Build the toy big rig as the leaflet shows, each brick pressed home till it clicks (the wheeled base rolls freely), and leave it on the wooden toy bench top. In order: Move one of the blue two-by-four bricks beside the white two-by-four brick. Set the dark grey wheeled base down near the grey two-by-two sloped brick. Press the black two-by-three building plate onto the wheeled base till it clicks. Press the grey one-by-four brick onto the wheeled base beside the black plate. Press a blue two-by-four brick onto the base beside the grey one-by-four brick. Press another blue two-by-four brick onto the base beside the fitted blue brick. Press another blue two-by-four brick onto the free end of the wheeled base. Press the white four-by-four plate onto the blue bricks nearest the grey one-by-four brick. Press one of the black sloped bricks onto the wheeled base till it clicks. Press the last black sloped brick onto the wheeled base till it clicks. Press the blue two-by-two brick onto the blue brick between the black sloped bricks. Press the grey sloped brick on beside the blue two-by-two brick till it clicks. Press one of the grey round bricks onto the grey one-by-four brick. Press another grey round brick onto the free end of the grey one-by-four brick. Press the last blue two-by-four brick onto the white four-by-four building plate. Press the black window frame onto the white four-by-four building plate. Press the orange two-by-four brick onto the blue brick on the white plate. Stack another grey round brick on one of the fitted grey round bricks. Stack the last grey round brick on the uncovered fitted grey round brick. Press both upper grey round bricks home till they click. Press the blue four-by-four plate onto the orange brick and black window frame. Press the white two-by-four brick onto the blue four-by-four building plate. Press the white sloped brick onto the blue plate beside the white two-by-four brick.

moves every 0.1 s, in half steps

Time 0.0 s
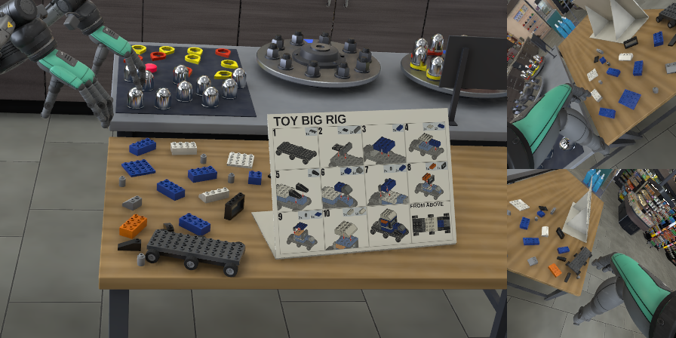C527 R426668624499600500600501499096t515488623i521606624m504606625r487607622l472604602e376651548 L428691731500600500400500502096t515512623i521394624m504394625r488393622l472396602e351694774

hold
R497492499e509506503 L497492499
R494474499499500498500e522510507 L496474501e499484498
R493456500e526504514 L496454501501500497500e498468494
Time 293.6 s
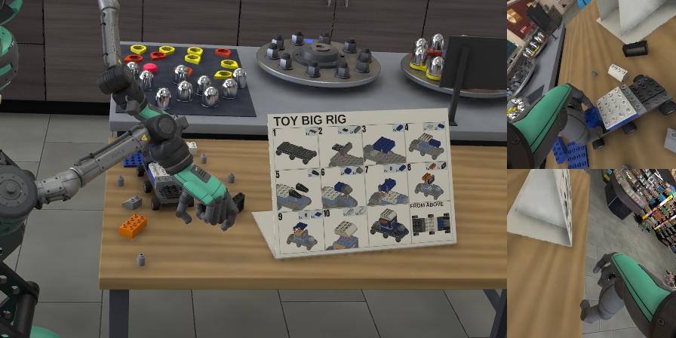C527 R491716612500600500598500478039t515510615i515584616m506543574r490541566l479539559e409676554 L461722697500600501406501466025t514481624i515426625m506456574r490461564l479461559e411632758

R500488500 L500482500r500499501
R500474500 L499466496500498500500r500499501
R498460501 L494462480500488500500
R497452499499500498500 L486468461500478500500t500501500i500499500e531494467
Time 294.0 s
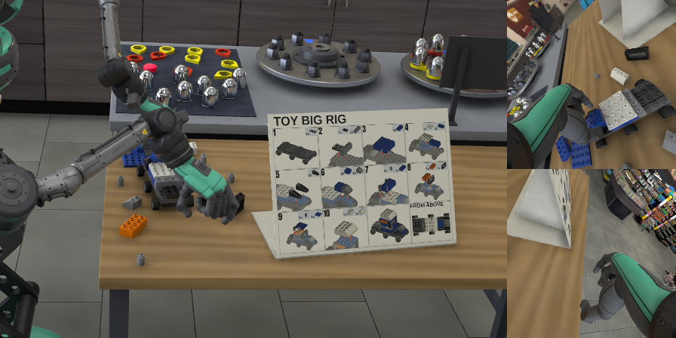C527 R491711612500600500598500478039t515510615i515584616m506543574r490541566l479539559e410675554 L460717696500600501407501463025t514481624i515426625m506456574r490460566l479461559e412631758

R499456498 L481482446500470500500e547506447
R499470498 L478494438500466500500e550520435
R499484498 L475506435500462500500t501501500e549532429
L475510435500462500500e543538423
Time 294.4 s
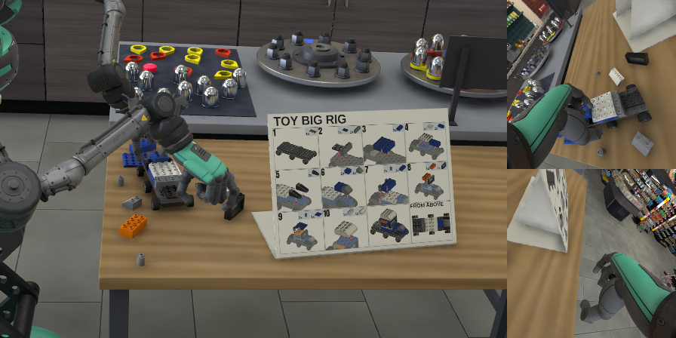C527 R491705612500600500598499478039t515510615i515584616m506543574r490541566l479539559e412674554 L456715683500600501419500442026t514482624i515425625m506456574r490460566l479461559e421634746

L475518437500464500500e535542423
L476524439500464500500e527546425
L479530444500466500500e518548430
L482530452499468498500e511544437
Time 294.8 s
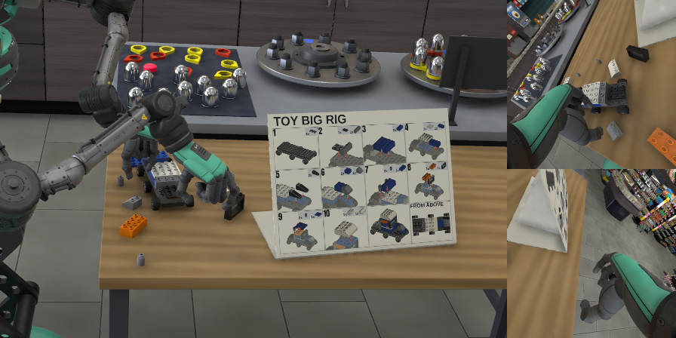C527 R491704612500600500598500478039t515510615i515584616m506543574r490541566l479539559e412674554 L451720671500600501436500423027t515482624i515425625m506456574r490460566l479461559e427644730

L488528467497476499500
L492522481498484501500
L497512492500492500500
hold
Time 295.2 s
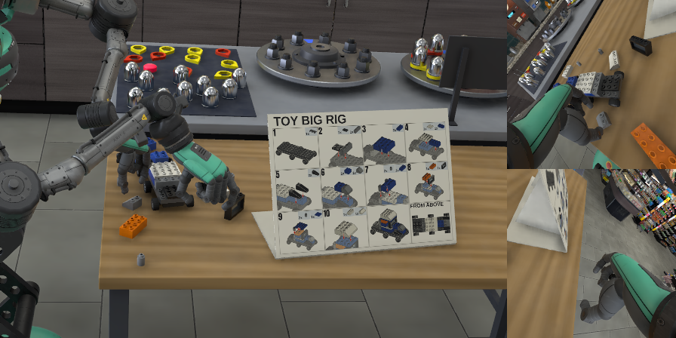C527 R491704612500600500598500478039t515510615i515584616m506543574r490541566l479539559e412674554 L449724666499600500447500415027t515482624i515425625m506456574r490460566l479461559e428649723

hold
hold
L498512501
L497526502
L497538502
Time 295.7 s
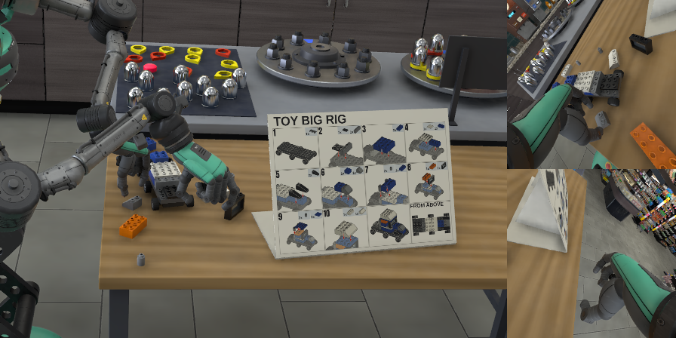C527 R491704612500600500598500478039t515510615i515584616m506543574r490541566l479539559e412674554 L449727666500600500447500415027t515482624i515425625m506456574r490460566l479461559e428651723

L500540500
L500534500
L499524498
L499512498
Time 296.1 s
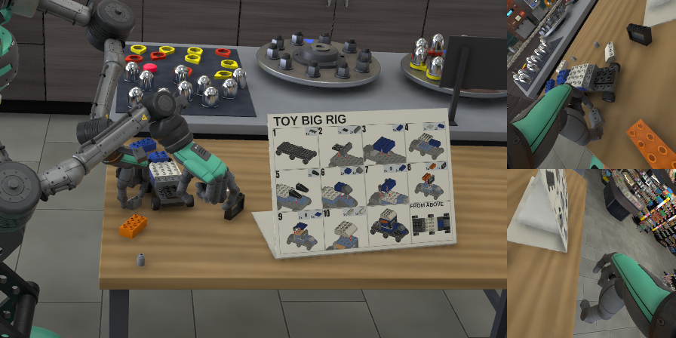C527 R491704612500600500598500478039t515510615i515584616m506543574r490541566l479539559e412674553 L449734666500600500447500415027t515482624i515425625m506456574r490460566l479461559e427654721

hold
hold
Lt500495500i500505500
hold
Lt500495500i500505500
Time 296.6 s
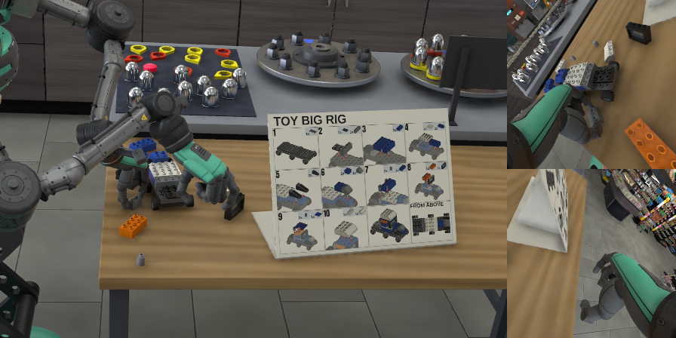C527 R491704612500600500598500478039t515510615i515584616m506543574r490541566l479539559e412674554 L449735666500600500447500415021t515478624i515428625m506456574r490460566l479461559e427655721

Lt500496500i500505500
Lt500496500i500505500
Lt500496500i500505500
Lt499500500i500501500
Lt500494499i501506499m500500499r500500499
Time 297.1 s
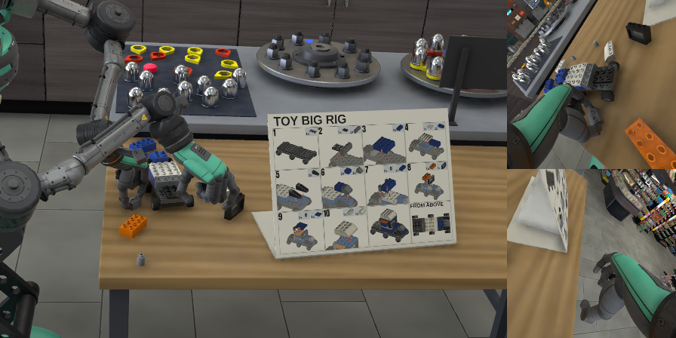C527 R491704612500600500598500478039t515510615i515584616m506543574r490541566l479539559e412674554 L449735666500600500447500415017t515476625i515431626m506456574r490460566l479461559e427654721

Lt501488497i502512497m500500497r500500497l501500497
Lt501484496i502516495
Lm500500497r500500497
Lt502484496i502516495m500500497r500500497l501500497
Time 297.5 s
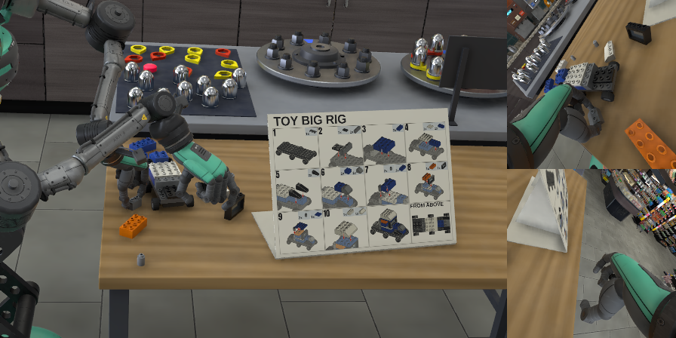C527 R491704612500600500598500478039t515510615i515584616m506543574r490541566l479539559e412674554 L449735666500600500447500415015t515474624i515433625m506456571r491460563l479461557e427655721

Lm500500497
Li502515496m500500497r500500497
Lt501484496m500500497r499500497l500500498
L499492503501502502500
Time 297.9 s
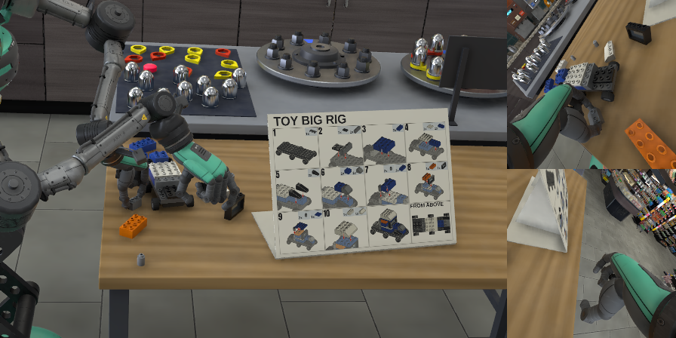C527 R491704612500600500598500478039t515510615i515584616m506543574r490541566l479539559e412674554 L449735666500600500447500415015t515474624i515433625m506456567r491460560l479461554e427655721

L501478504501506502500m500500497r500499498l500499498e505480511
L503460512498514501500e507464524
L507444524498522501500
L511436541500528500500m500499498r499499499l500499499
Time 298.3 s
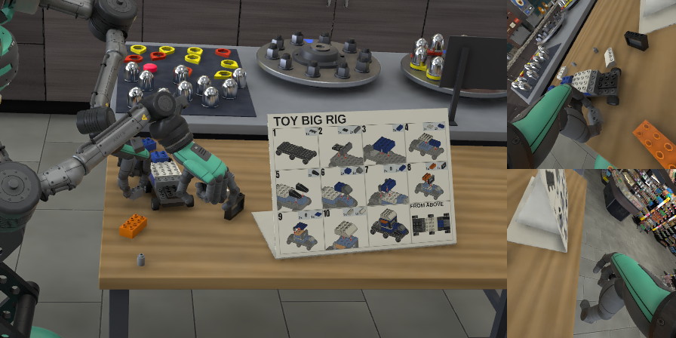C527 R491704612500600500598500478039t515510615i515584616m506543574r490541566l479539559e412674554 L450727668499600500439499420015t515474624i515433625m506456564r491459558l479460552e427648726

L513436556500532500500
L516444567498534501500
L517454575498534501500r500499499l500499499e461438593
L518466582500534500500e448444595
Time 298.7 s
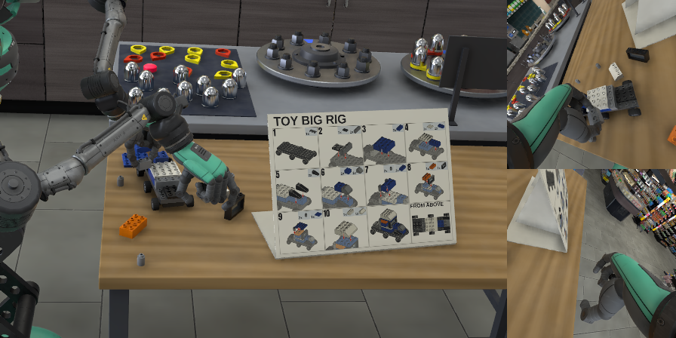C527 R491705612500600500598500478039t515510615i515584616m506543574r490541566l479539559e412674553 L453715682499600499422499437015t515474624i515433625m506455563r490459557l479459551e422636744

L521476585500534500500e435454594
L521488585500534500500t502484496r500499499e426466588
L517498580499532498500e424476577
L515502565499526498500
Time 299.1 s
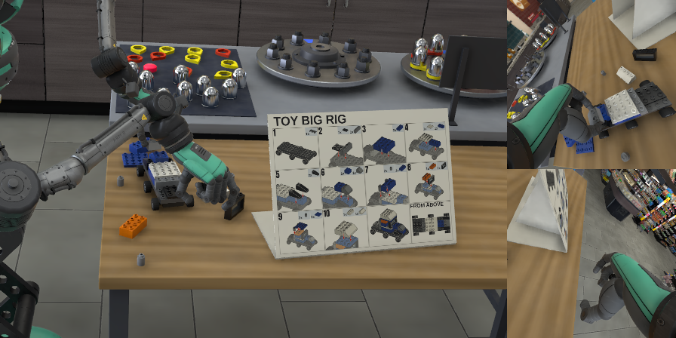C527 R491704612500600500598500478039t515510615i515584616m506543574r490541566l479539559e412674553 L457712699500600499409499458015t515474624i515433625m506455563r490458556l478458551e408628762

L511506545500518500500
L508504526500510500500
R500500500 L503504512
hold
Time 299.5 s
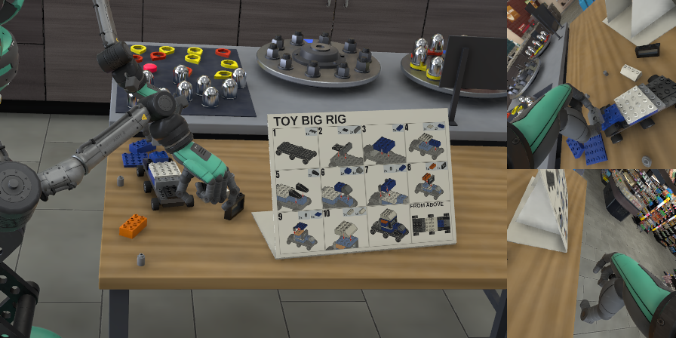C527 R491704612500600500598500478039t515510615i515584616m506543574r490541566l479539559e412674554 L458713706500600499406499467015t516474624i515433625m506455563r490458556l478458551e401627767

hold
hold
L498508497500502500500
L497516495501502497500
L498524497
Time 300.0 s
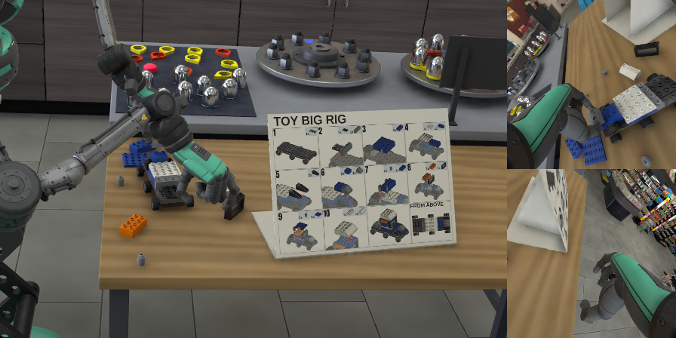C527 R491704612500600500598500478039t515510615i515584616m506543574r490541566l479539559e412674554 L458715705500600499406500467015t516474624i515433625m506455563r490458556l478458551e401628767

L499526498
L500522500
L500514500
L500508500
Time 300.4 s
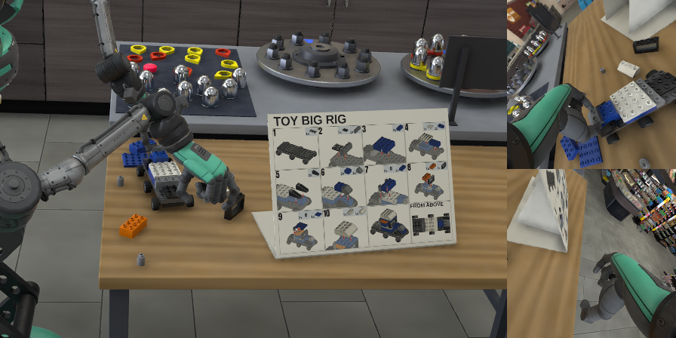C527 R491705612500600500598500478039t515510615i515584616m506543574r490541566l479539559e412674554 L458719705501600499406500467015t516474624i515433625m506455563r490458556l478458551e402631766

hold
hold
hold
L501500497500502500500
hold
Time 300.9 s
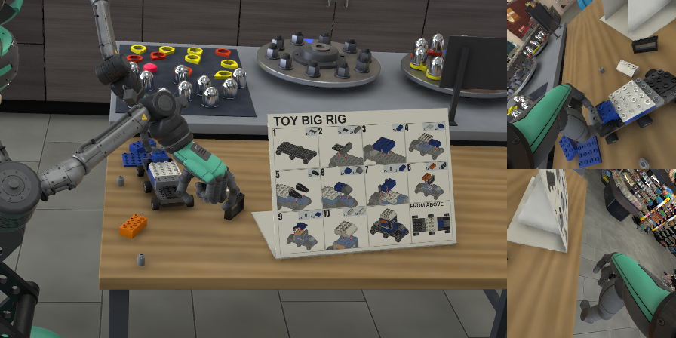C527 R491705612500600500598500478039t515510615i515584616m506543574r490541566l479539559e412674554 L458720705501600499405500468015t516474624i515433625m506455563r490458556l478458551e403631766

L502502499501502502500
L502502499
L502504499
L499504498
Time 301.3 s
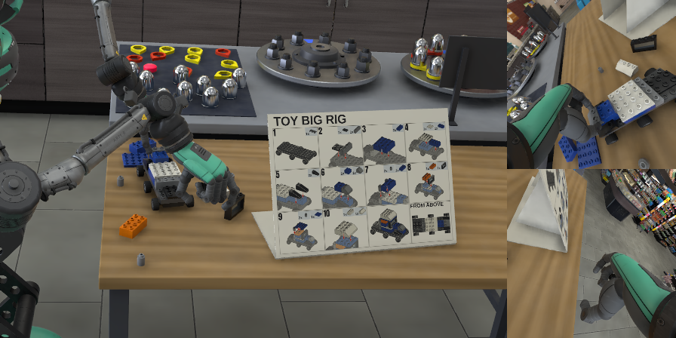C527 R491705612500600500598500478039t515510615i515584616m506543574r490541566l479539559e412674554 L459721705500600500405500468015t516474624i515433625m506455563r490458556l478458551e403631765

hold
hold
L498506501
L498510501t502477493i504522493
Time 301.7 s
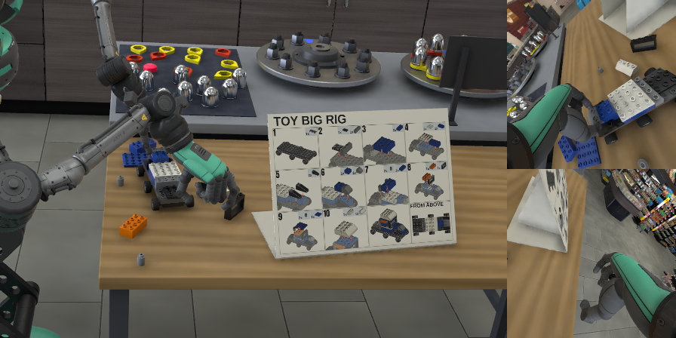C527 R491704612500600500598500478039t515510615i515584616m506543574r490541566l479539559e412674554 L459721705500600500405500468015t516474624i515433625m506455563r490458556l478458551e403632765

L498512501t502475492i504524492
L498516501i504525491
L498520501
L498520501
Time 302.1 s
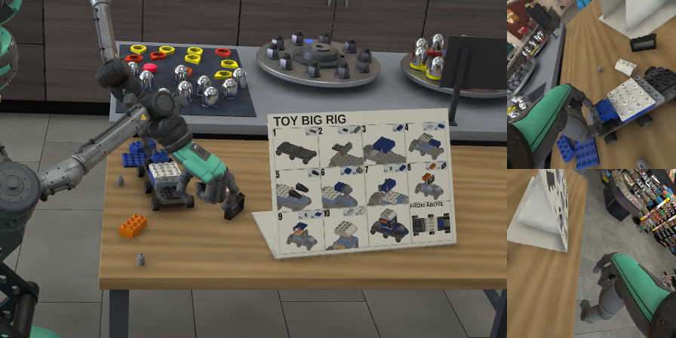C527 R490704612500600500598500478039t515510615i515584616m506543574r490541566l479539559e412674554 L459722704501600499405501468015t517474624i517433625m506455563r490458556l478458551e404632765

Lt501475492
hold
L498516504
hold
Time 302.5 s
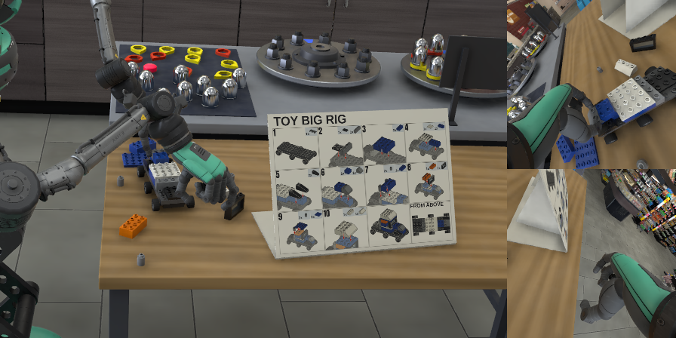C527 R490704612500600500598500478039t515510615i515584616m506543574r490541566l479539559e412674554 L459722704501600499405501468015t517474624i517433625m506455563r490458556l478458551e404633765

hold
L498512504
L498508504
L499504503
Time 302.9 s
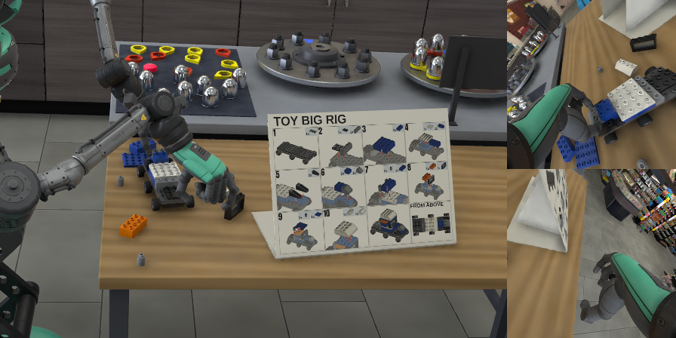C527 R490705612500600500598500478039t515510615i515584616m506543574r490541566l479539559e412674554 L459722705500600499405500468015t517474624i517433625m506455563r490458556l478458551e403632765

L498502501t501481494i501519494
L498502501t500493499i500507499
Lt500501500i500499500
Lt500501500i501499500
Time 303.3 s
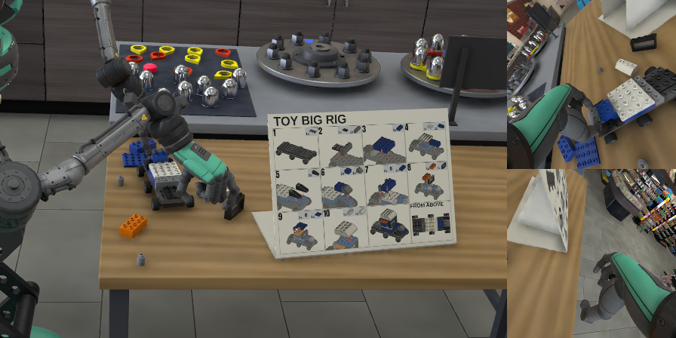C527 R491704612500600500598500478039t515510615i515584616m506543574r490541566l479539559e412674554 L459722705500600500405500468017t516475624i516432626m506455563r490458556l478458551e403632765

Lt500502500i501498500
Lt500502500i501498500
L500500500t500505500i500496500m500501502r500501501l500501501
Li499496500m500501505r500503503
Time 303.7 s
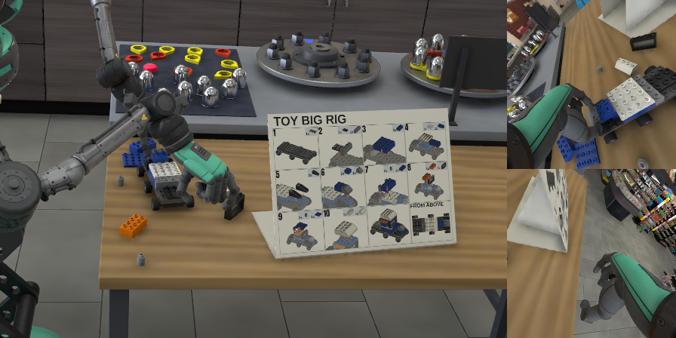C527 R491704612500600500598500478039t515510615i515584616m506543574r490541566l479539559e412674554 L458722705500600500405500468022t516478624i517428626m506456564r490458556l478459551e403632765

Lt499503500i498497500m500502507r500502506l501502505
Lm500501507l500501504
Lt499501500m500500506l501502504
Lm500499504r500500502l500501505
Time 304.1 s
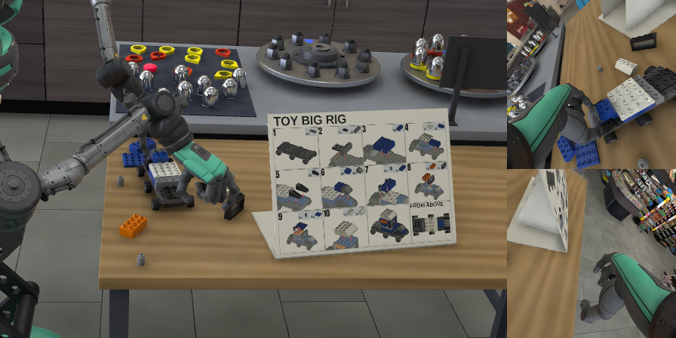C527 R491704612500600500598500478039t515510615i515584616m506543574r490541566l479539559e412674554 L459722705500600500405500468024t515480624i515426626m506457572r490460562l479461556e403632765

Lr500500502
Lm500500502r500500502
Lm500500501r500500502
L500496500r500500502
L500480500r500500502
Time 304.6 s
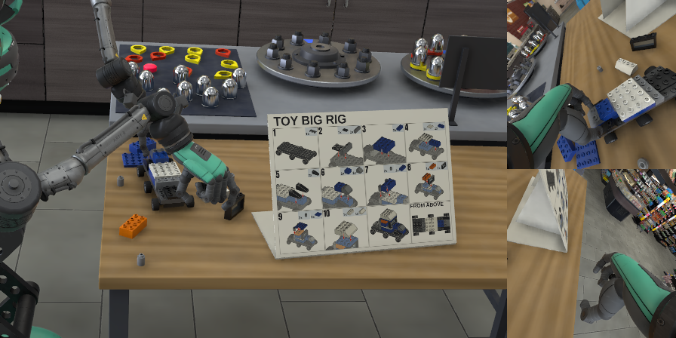C527 R491704612500600500598500478039t515510615i515584616m506543574r490541566l479539559e412674554 L459722705500600500405500468025t515481624i515426626m506456574r490460565l478461560e403632765

L505462504500502500500
L527458523500510500500
L554468545500518500500t500497500i500503500
L576488563500524500500t500495500i500505500
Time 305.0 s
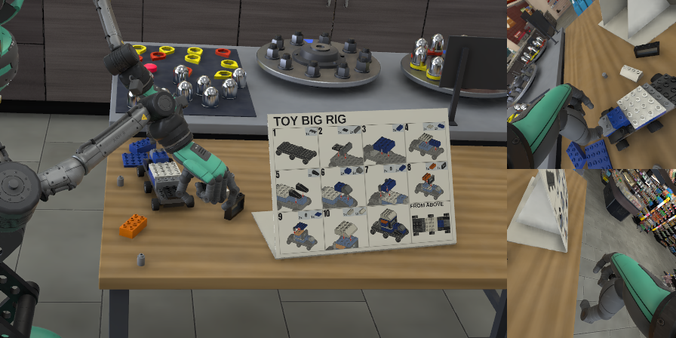C527 R490704612500600500598500478039t515510615i515584616m506543574r490541566l479539559e412674554 L464715709500600500403500475024t515481624i515426626m506456574r490460566l478461560e399629768

L584510569500528500500i500505500
L583528570500528500500t500496500i500504500
L573538562500526500500i500504499
L553538544500520500500t500490498i501511497m500500498r500500498l501499498
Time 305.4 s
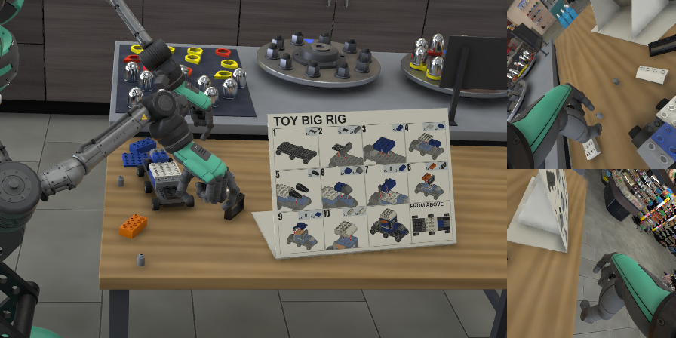C527 R491705612500600500598500478039t515510615i515584616m506543574r490541566l479539559e412674554 L481719723499600500400499494016t515475624i516432625m506456574r490460566l478461560e398629769

L532532527500514500500t500499500i500502500m499500500r499500500l501500500
L513520513500508500500t500491498i500508498m500500499r500500499l500500499
Lt500503501i499495502m500500501r500500501l500500501
Li499496501
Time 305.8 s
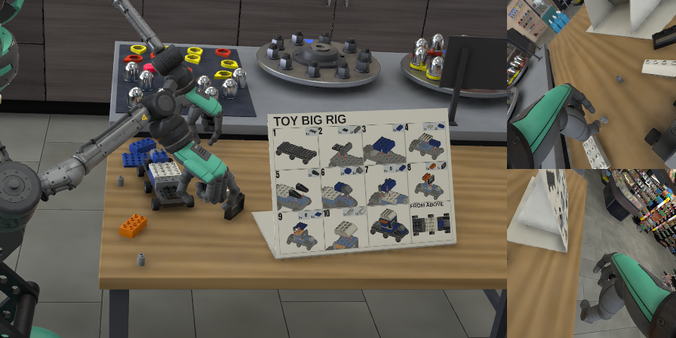C527 R491705612500600500598500478039t515510615i515584616m506543574r490541566l479539559e412674554 L485723727499600500400499501006t515469623i516439624m506456573r490460565l479461559e401630767

Lm500500501
L500502500
L500512500
L500524500501498497500
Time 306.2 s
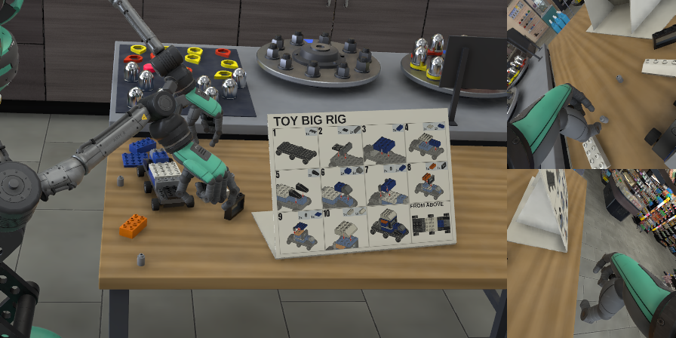C527 R491704612500600500598500478039t515510615i515584616m506543574r490541566l479539559e412674554 L485724727499600500400499501013t515473624i515433626m506456574r490460566l479461559e401630767

L500536500
L499542498
L500536500
L499524498
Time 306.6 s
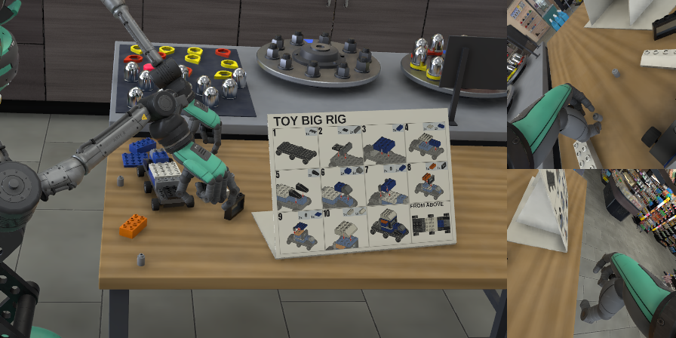C527 R491705612500600500598500478039t515510615i515584616m506543574r490541566l479539559e412674554 L485732727500600500400500500014t515473624i515433626m506456574r490460566l479461559e402635766

L500510500
hold
hold
hold
Lt499494500i500506500
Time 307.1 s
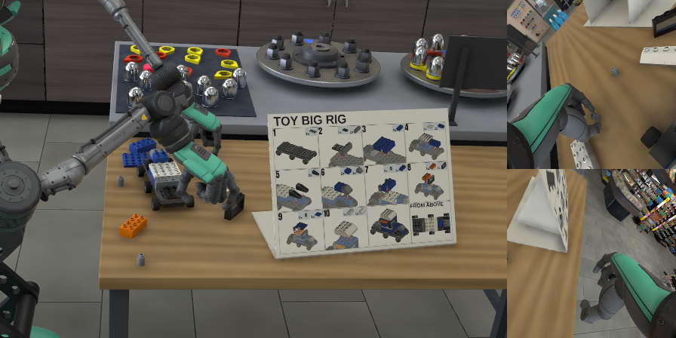C527 R491705612500600500598500478039t515510615i515584616m506543574r490541566l479539559e412674554 L485734727501600500400501500014t515473624i515433626m506456574r490460566l479461559e403636765

hold
Lt500495500
Lt500495500i501506500
Li501506500
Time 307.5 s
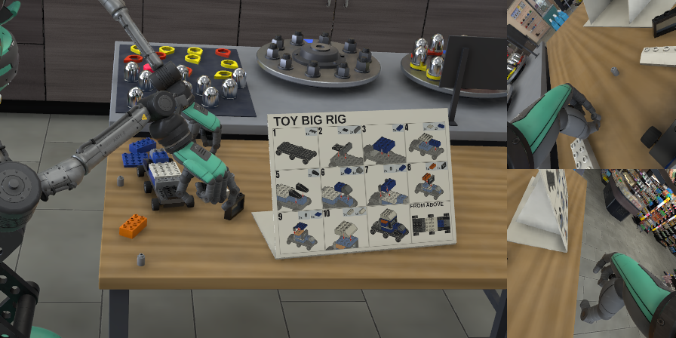C527 R491705612500600500598500478039t515510615i515584616m506543574r490541566l479539559e412674554 L485734727501600500400501500005t515467625i515439626m506456574r490460566l479461559e403636765

Lt500499500i500502500
Lt501495498i501506498m500500499r500500499l500500499
Lt501490497i501509496m500500497r500500497l500500497
Lt501489496i501510496l501500497
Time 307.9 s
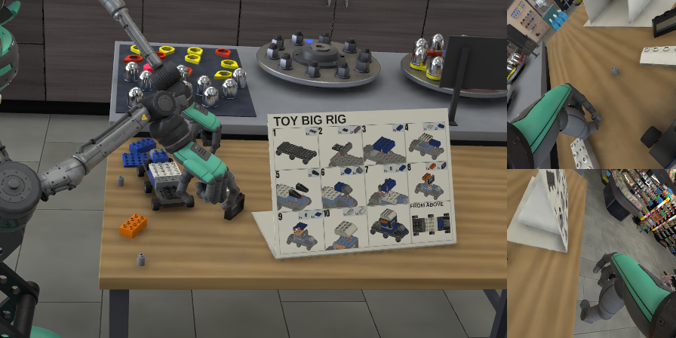C527 R491705612500600500598500478039t515510615i515584616m506543574r490541566l479539559e412674554 L485734727501600500400501500004t515467624i516441625m506456572r490460564l478461558e403636765

Lt501488497i502511497m500500497r500500497
Lm500500497r500500497l501499498
Lt501489497i502511497m500500497l501500498
Lm500500497r500500497l500500498
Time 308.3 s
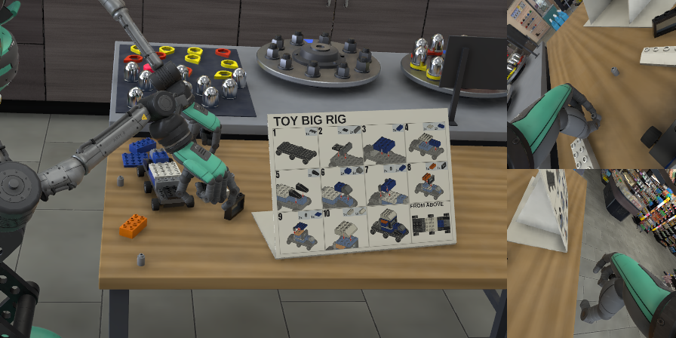C527 R491705612500600500598500478039t515510615i515584616m506543574r490541566l479539559e412674554 L485734727501600500400501500003t515466624i516441626m506456569r490460561l479460555e403636765

L499492498m500500497r500500497l500500498
L499478496500502500500
L494456484500504500500m500500497r500499498l500499498
L488438472500506500500
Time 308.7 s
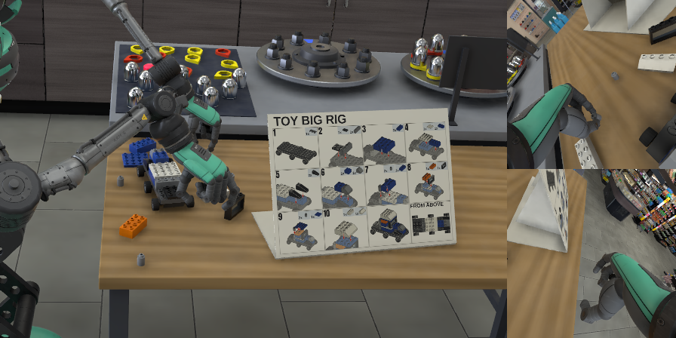C527 R491705612500600500598500478039t515510615i515584616m506543574r490541566l479539559e412674554 L484727725501600500400501502003t515466624i516441626m506456566r490460558l479460553e402634766

L479430454500506500500m500500497r500499498l500499498
L473432438500508500500e497468502
L467442426501508502500
L464452418501508502500m500499499r499499499l500499499
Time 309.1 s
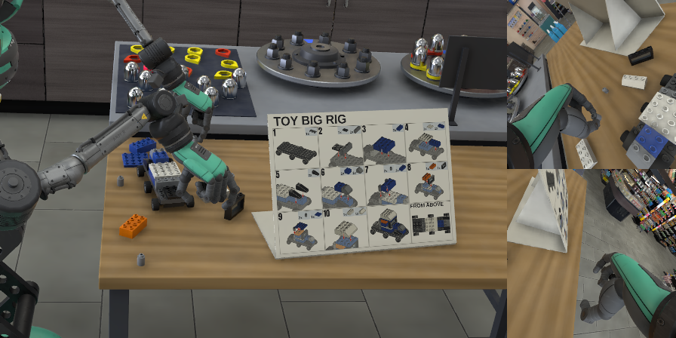C527 R491704612500600500598500478039t515510615i515584616m506543574r490541566l479539559e412673554 L479714712501600501400501507003t515466624i516441626m507456564r490459557l478459551e400628768

L460468411499508503500
L462476407498508501500e527494482
L459488407500508500500r500498500e535500474
L459496407500508500500e542506465
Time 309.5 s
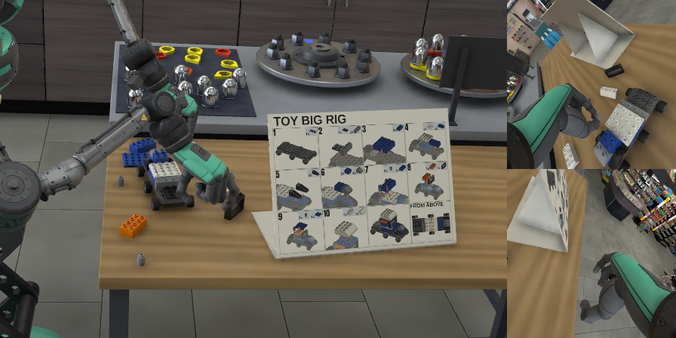C527 R491705612500600500598500478039t515510615i515584616m506543574r490541566l479539559e412674554 L470710692500600501401500513004t515466624i516441626m507455563r490458556l478458551e405627764

L460506409500508500500e544510461
L464518418500508500500e543516459
L471526435498508501500e535522462
L480524456e522518476
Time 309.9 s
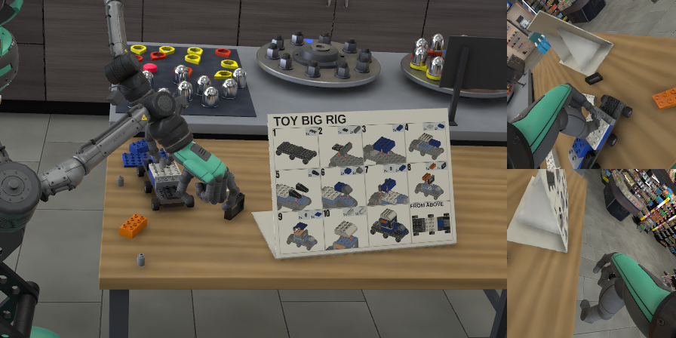C527 R491705612500600500598500478039t515510615i515584616m506543574r490541566l479539559e412674554 L464714676500600500402500518004t515466624i516441626m507455563r490457556l478458551e414630756

L489518476500502500500
hold
L499502498
hold
hold
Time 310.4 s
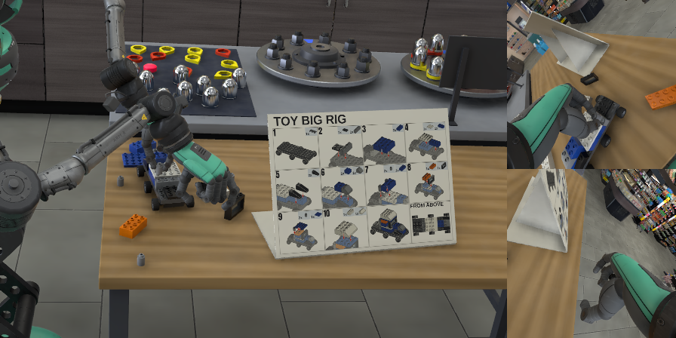C527 R491704612500600500598500478039t515510615i515584616m506543574r490541566l479539559e412674554 L463716674500600501402500519004t515466624i516441626m507455563r490457556l478458551e416632754

L501508502506500501500
L501518502512500499500
L500522500510500501500
L497518499
